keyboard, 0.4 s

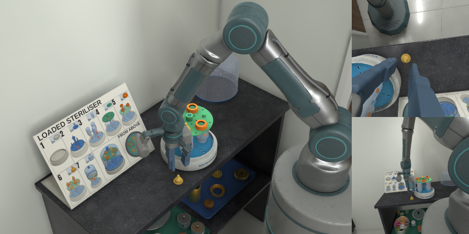R -18 1193 1134, 0 100 -1, -92 0 -39, 32. Base. Camera 2101, -1 65 76, 100 1 0

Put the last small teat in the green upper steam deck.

> f24
